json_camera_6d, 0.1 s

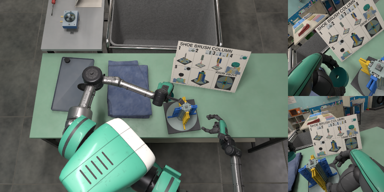R 329 142 1340, -64 -11 76, 52 -80 32, 51, tips 15 14 125, 24 80 125, 6 80 125, -10 40 66, -22 39 60. L 133 -4 1393, 9 39 92, -29 89 -35, 48, tips 16 -14 125, 23 -78 125, 6 -77 125, -10 -43 56, -22 -42 51. Base. Camera 1531, 1 -36 -93
{"right": {"position": [0.329, 0.142, 1.340], "rotation": [-0.568, -0.594, -0.569, 0.515, -0.796, 0.316], "gripper": 0.051, "thumb": [0.015, 0.014, 0.125], "index": [0.024, 0.080, 0.125], "middle": [0.006, 0.080, 0.125], "ring": [-0.010, 0.040, 0.066], "little": [-0.022, 0.039, 0.060]}, "left": {"position": [0.133, -0.004, 1.393], "rotation": [0.951, 0.237, -0.197, -0.294, 0.889, -0.352], "gripper": 0.048, "thumb": [0.016, -0.014, 0.125], "index": [0.023, -0.078, 0.125], "middle": [0.006, -0.077, 0.125], "ring": [-0.010, -0.043, 0.056], "little": [-0.022, -0.042, 0.051]}, "base": [0.000, 0.000, 0.000]}

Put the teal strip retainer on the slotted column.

{"right": {"position": [0.329, 0.142, 1.340], "rotation": [-0.568, -0.594, -0.570, 0.515, -0.796, 0.316], "gripper": 0.051, "thumb": [0.015, 0.014, 0.125], "index": [0.024, 0.080, 0.125], "middle": [0.006, 0.080, 0.125], "ring": [-0.010, 0.040, 0.065], "little": [-0.022, 0.039, 0.060]}, "left": {"position": [0.182, 0.015, 1.374], "rotation": [0.917, 0.315, -0.245, -0.384, 0.860, -0.335], "gripper": 0.033, "thumb": [0.018, -0.044, 0.117], "index": [0.022, -0.060, 0.122], "middle": [0.007, -0.065, 0.122], "ring": [-0.010, -0.043, 0.056], "little": [-0.021, -0.041, 0.051]}, "base": [0.000, 0.000, 0.000]}
